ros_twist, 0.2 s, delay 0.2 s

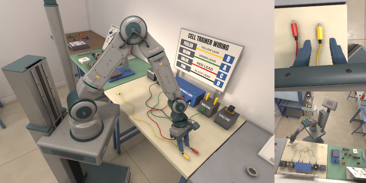R 544 12 912, 31 -26 -91, -64 -77 0, 34. Base. Camera 383 -471 1555, -13 80 -59, 98 18 4

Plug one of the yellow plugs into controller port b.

twist: {linear: {x: 0.024, y: -0.017, z: -0.045}, angular: {x: -0.03, y: -0.03, z: -0.10}}
gripper: {position: 0.034}
cmd_vel: {linear: {x: 0.000, y: 0.000}, angular: {z: 0.00}}
